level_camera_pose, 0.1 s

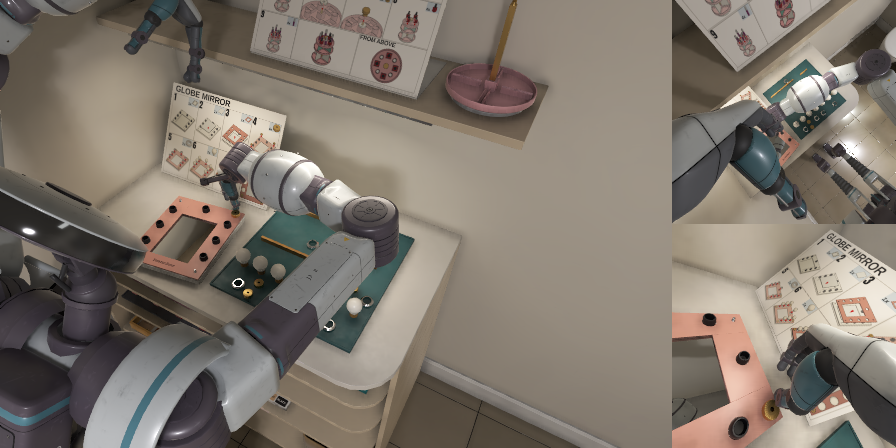R -290 968 1072, 0 100 0, -36 0 93, 31, tips 20 35 152, 34 86 154, 9 86 155. L -325 430 882, -28 74 -61, -54 -65 -53, 119, tips 21 14 152, 30 -130 154, 6 -130 154. Base. Camera 1017, 2 70 71, 100 -3 0
R427742518500600500464500593031t500500500i500500500m500500500 L419607470472574439446435447119t500500500i500500500m500500500 B500500500

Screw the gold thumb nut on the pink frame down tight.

R430742517500600500463500593035t500496501
